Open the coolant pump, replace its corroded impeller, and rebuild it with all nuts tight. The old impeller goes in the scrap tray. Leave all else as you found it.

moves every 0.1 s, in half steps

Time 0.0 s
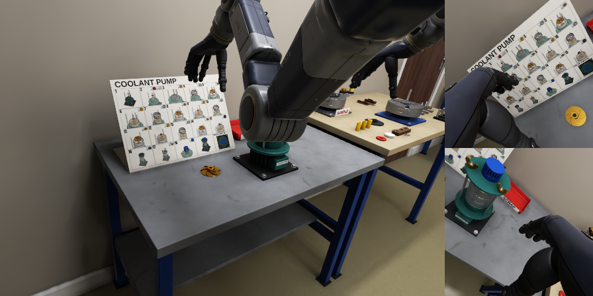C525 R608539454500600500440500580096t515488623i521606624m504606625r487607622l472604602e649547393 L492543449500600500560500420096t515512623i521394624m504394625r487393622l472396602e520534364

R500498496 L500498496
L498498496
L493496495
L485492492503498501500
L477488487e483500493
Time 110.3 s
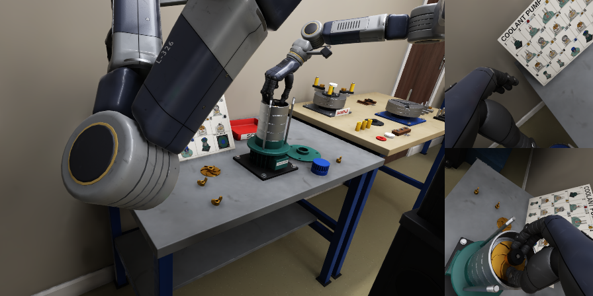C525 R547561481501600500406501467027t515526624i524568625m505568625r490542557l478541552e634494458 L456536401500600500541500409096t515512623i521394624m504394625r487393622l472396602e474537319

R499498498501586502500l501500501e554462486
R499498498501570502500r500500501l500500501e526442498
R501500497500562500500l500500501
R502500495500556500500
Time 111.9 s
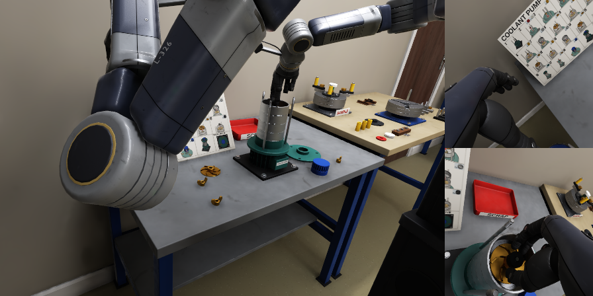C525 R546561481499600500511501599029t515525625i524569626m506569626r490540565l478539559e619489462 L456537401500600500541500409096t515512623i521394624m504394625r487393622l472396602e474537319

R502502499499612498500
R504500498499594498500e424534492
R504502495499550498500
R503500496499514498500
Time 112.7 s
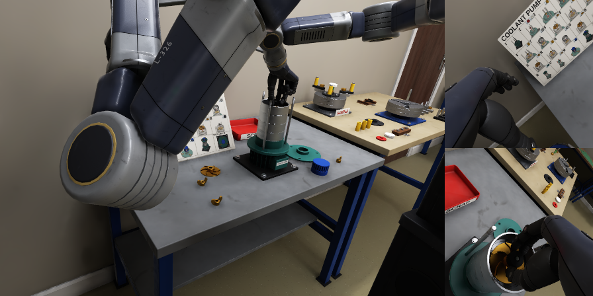C525 R546561480500600500569500573023t515527625i524565626m506566626r490540566l478539559e603496461 L456537401500600500541500409096t515512623i521394624m504394625r487393622l472396602e474537319

R502498499500496500500t500506500m500494500
R502498499500488500500t501507498i500496498m500498498
R502500499501452502500t502519493i499490496m500493496r500501498l501501498e535478507
R501500497501412502500t503528489i498486495m500488494r500500497
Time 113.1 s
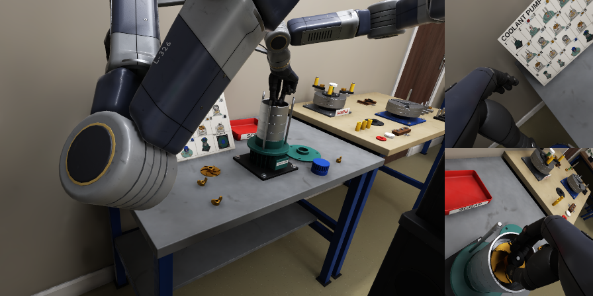C525 R546561480500600500547500588018t515530624i524563625m506563625r490540565l479540558e607494462 L456537401500600500541500409096t515512623i521394624m504394625r487393622l472396602e474536319

R504498498500396500500t503530488i497485495m500487494r500500497l501500497e588462504
R504496498500394500500t503530487i497484494m499486494r500500497l500500498e593460497
R504498498500392500500t503531487m499486494r500500497l500500498e596458489
R504498498501392502500r500500497l500500498e590452483
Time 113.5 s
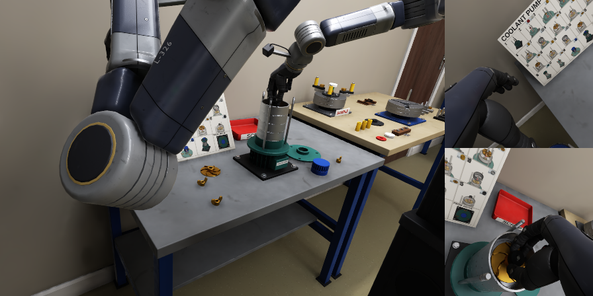C525 R546561480501600500468500595017t516531624i524563625m505563625r490540561l479540555e626485461 L456537401500600500541500409096t515512623i521394624m504394625r487393622l472396602e474537319

R504498500499400503500t503530487r500500497l501501498
R505498497498408501500e540438486
R504498498500424500500t502529488m500487494r500501497l500501498
R502498499499448503500
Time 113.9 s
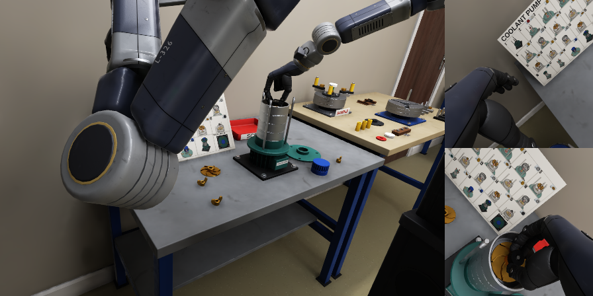C525 R546561480501600500418501557017t516532624i524563625m505563625r490541558l479541553e636472459 L456537401500600500541500409096t515512623i521394624m504394625r487393622l472396602e474536319

R504498498499462503500
R503498501500466500500t501527488r499501499l500501498
R503498501500468500500e500502500
R503498501500468500500
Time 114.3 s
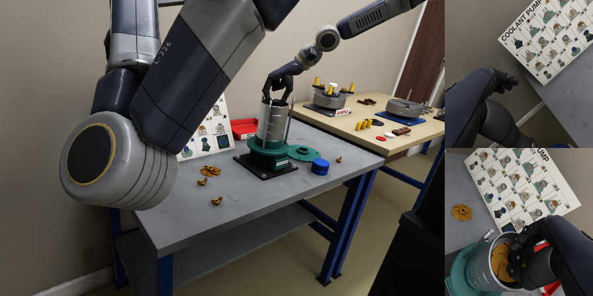C525 R546561480500600500406500534017t516532624i524563625m505563625r490542556l478542551e634466458 L456537401500600500541500409096t515512623i521394624m504394625r487393622l472396602e474537319

R503498501500462500500t501527489r500502499e546596492
R501498502500450500500t501528488e542620485
R501496502498442501500e515620486
R501496502498436501500e487608489
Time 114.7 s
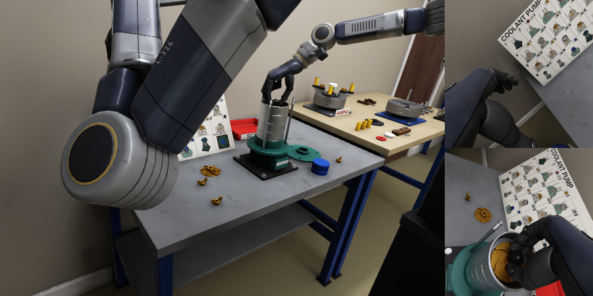C525 R546561480500600500400500495017t516532624i524563625m505563625r490543556l478542551e642488456 L456536401500600500541500409096t515512623i521394624m504394625r487393622l472396602e474537319

R501498502500420500500
R501498502500402500500
R501498502499394498500
R501498502499392498500
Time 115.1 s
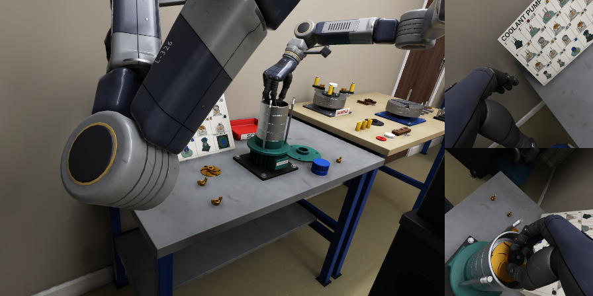C525 R546561481500600500429500430017t516532624i524563625m505563625r490543556l478542550e628499458 L456537401500600500541500409096t515512623i521394624m504394625r487393622l472396602e474536319

R500498500499392498500e373474525
R501498497500396500500t499523491i497486495m500489495
R501496497500430500500t500509498i499495499m500496499e412480505
R501496497499470498500t500499500i500501500m500501500
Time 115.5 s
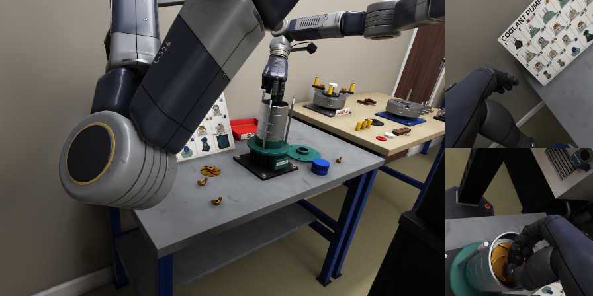C525 R546561481499600500480500402018t516531624i524564625m505564625r490543556l478542550e606494462 L456537401500600500541500409096t515512623i521394624m504394625r487393622l472396602e474536319

Rt500498500i500502500m500502500
Rt500498500i500503500m500503500
R504498498500538500500t500497500i500504500m500504500
R502500499500584500500i500503500e595516496
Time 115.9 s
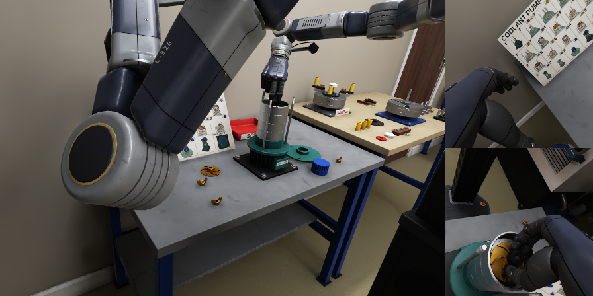C525 R546561481500600500464500407026t516527624i524568626m505568625r490543556l478542550e608495462 L456537401500600500541500409096t515512623i521394624m504394625r487393622l472396602e475536319

R506500499500606500500t500497500m500501500r500499501l500499501
R505498497500610500500t499498500m501500500r500499502l501497503e618510480
R503496496498610501500r500498506l500499504
R502496495498606501500r500499504l500499503e592488473
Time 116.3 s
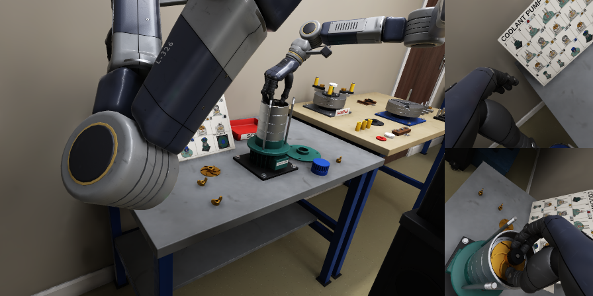C525 R546561481501600500407501462029t516525624i524569626m506569625r490541560l478540554e632497458 L456536401500600500541500409096t515512623i521394624m504394625r487393622l472396602e474537319

R500496496501590502500r500497504l500499505e564456485
R498498496501574502500r500498503e530424501
R500500496500564500500r500499503l501500504e501394511 Le503498501
R501500497500558500500e480388513
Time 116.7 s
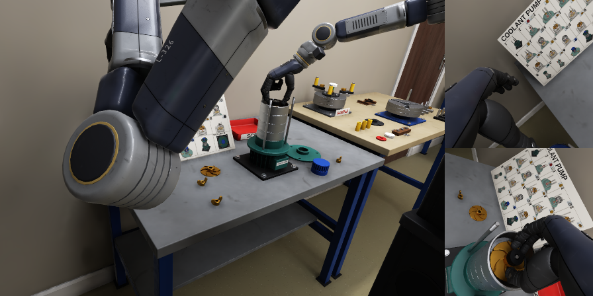C525 R546561481501600500401501516029t516525624i524569626m506569625r490539564l479539559e640481457 L456537401500600500541500409096t515512623i521394624m504394625r487393622l472396602e475536319

R501500497501546502500i499500500r500500502e463406510
R500498496499536503500r500501502
R501496497498532501500e457438504
R501498497500532500500
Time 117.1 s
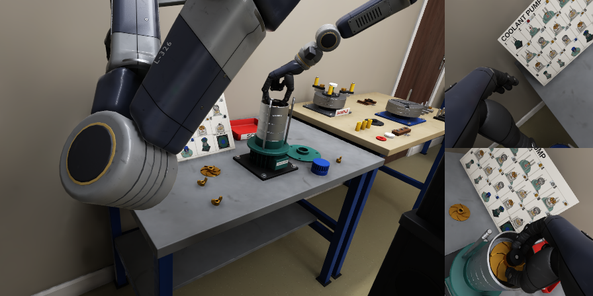C525 R546561481501600500410501543029t516525624i523569626m506569625r490540566l479539560e632463458 L456536401500600500541500409096t515512623i521394624m504394625r487393622l472396602e474537319

R502500495500532500500e492494502
R500500496498532501500
R502500499500540500500
R502500499500566500500e508570507
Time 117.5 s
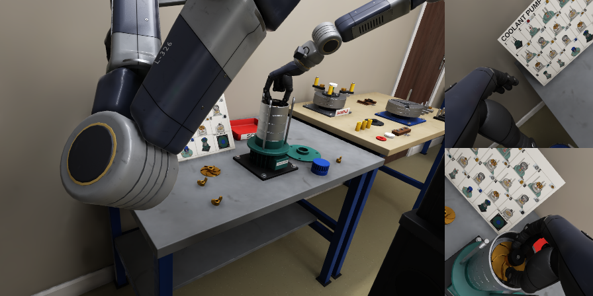C525 R546561480500600499422501562029t516525624i523569626m506569625r490540566l479539560e633468459 L456537401500600500541500409096t515512623i521394624m504394625r487393622l472396602e474537319

R500498500500590500500
R497496499502602499500e444564518
R497498499502608499500
R497500499502610499500e402548515
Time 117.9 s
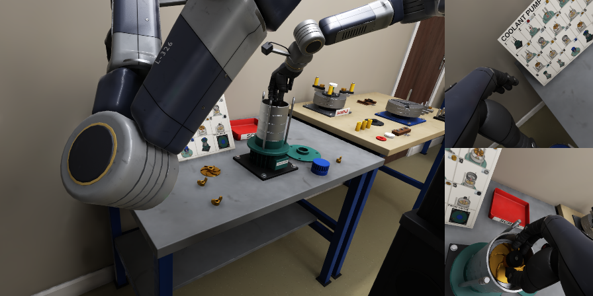C525 R546561480499600500495500600029t516525624i523569626m506569625r490540566l479539560e624482462 L456537401500600500541500409096t515512623i521394624m504394625r487393622l472396602e474537319

R498500496499610498500e394540508
R501500497499610498500
R504500498499604498500e416536494
R503500496499564498500
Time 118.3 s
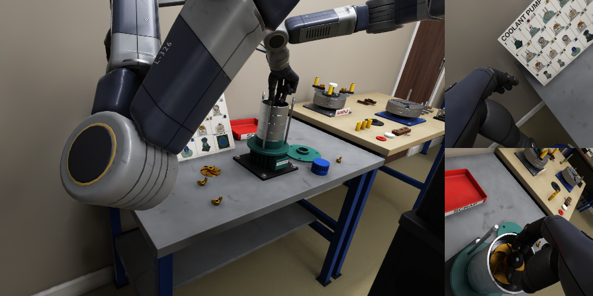C525 R546561481499600500566500575029t516525624i523569626m506569625r490540566l479539560e605490462 L456537401500600500541500409096t515512623i521394624m504394625r487393622l472396602e474537319

R501500497499522498500
R504500498
hold
hold
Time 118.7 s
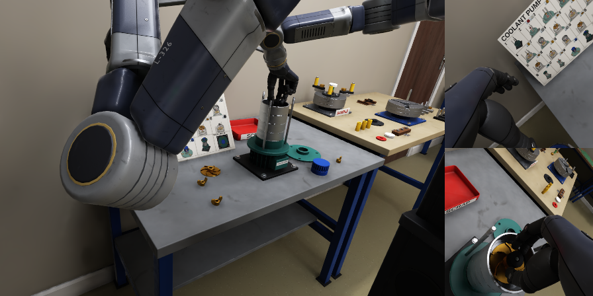C525 R546561480500600500569500573029t516525624i523569626m506569625r490540566l479539560e602491462 L456537401500600500541500409096t515512623i521394624m504394625r487393622l472396602e474537319

hold
Rt499504500i500494500m500496500
R502500499500498500500
R502498499500496500500i500494499m500496500
R504498498500488500500t500499500i500499499m501500500
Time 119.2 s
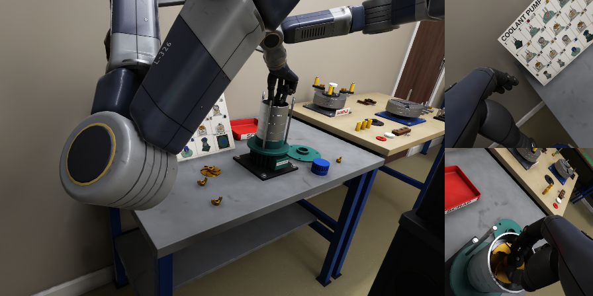C525 R546561480500600500568500574022t515527624i523564626m506565625r490540566l479539560e603491462 L456537401500600500541500409096t515512623i521394624m504394625r487393622l472396602e474537319

R503500496500452500500t501512497i499494498m500495498r500500499l500500499
R501498497501414502500t503524492i498488497m500490496r500500497l500500497e562468506
R503498496501396502500t503531487i498483494m499486493
R505498497500392500500m499486494r500500497l501500497e595460496
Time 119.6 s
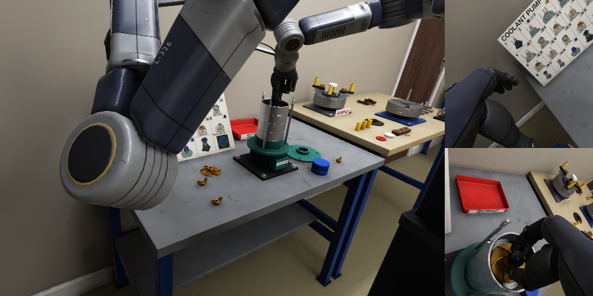C525 R545561480500600500519500598018t516530624i523563625m506563624r490540564l479539557e615486463 L456537401500600500541500409096t515512623i521394624m504394625r487393622l472396602e474537319

R504498498500392500500t502530488i498482494m499485494r500500497e594452490
R504498498500394500500r500500497l501501498
R506498499498398501500r500500497l500500498e573450480
R505500497498404501500e537432485
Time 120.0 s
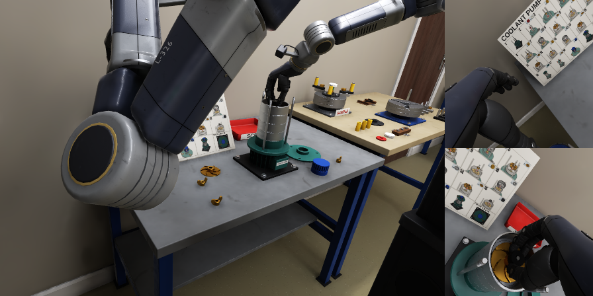C525 R546561480501600500442501582016t516531624i525562625m505563625r490540560l479540554e632475460 L456537401500600500541500409096t515512623i521394624m504394625r487393622l472396602e474537319

R504498500499426503500t501526489i496485494m500486494r500501497l500500498
R504498500499454503500t501524491i496486495m501487495l500501498
R504498500498468501500t501523492m501488495
R504498500500472500500t500522492i497486495r499501499l500501499e472460499
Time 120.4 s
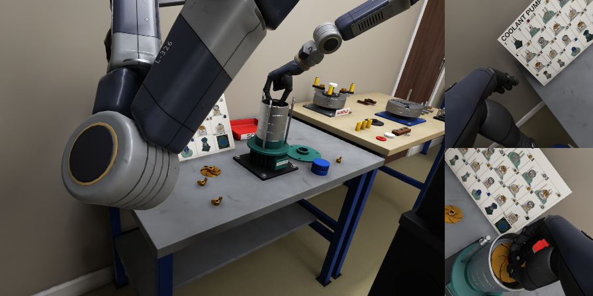C525 R546561480500600499413501550017t516531624i524562626m506564625r490541557l479540552e631462459 L456537401500600500541500409096t515512623i521394624m504394625r487393622l472396602e474536319

R504498500500474500500t500521493i497487495m500488495l500501499e493490499
R504500503500474500500t500520493m500489495r500501499
R503500501500472500500t500519493r500501499
R504498500500468500500t500521493e551590494
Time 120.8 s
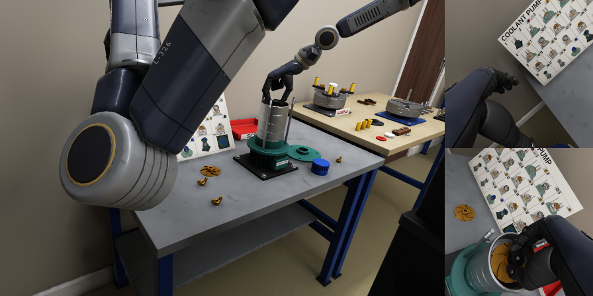C525 R546561480500600500405500530017t515531624i524562625m506564625r490542556l478541551e634466458 L456537401500600500541500409096t515512623i521394624m504394625r487393622l472396602e474537319

R504498503500456500500t501524491i497486495m499487495r500501499e552618487
R504498503498442501500t502529488i497483493m499485493e530630484 Le497496499
R504498503498436501500e500618487
R504498503498424501500
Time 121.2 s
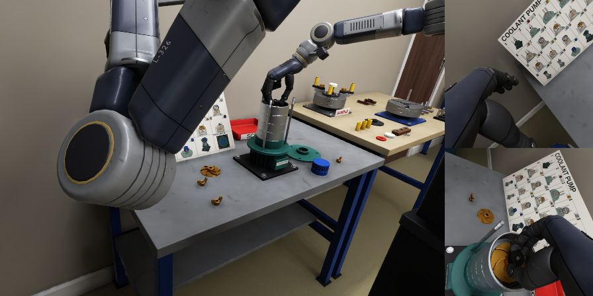C525 R546561480500600500400500496017t516531624i524562625m506563625r490543556l478541551e641491456 L456536401500600500541500409096t515512623i521394624m504394625r487393622l472396602e474536319

R502498504500408500500
R502498504499398498500t501528488e403512530
R502498504497394499500t501527489
R501498502498392501500e375486524
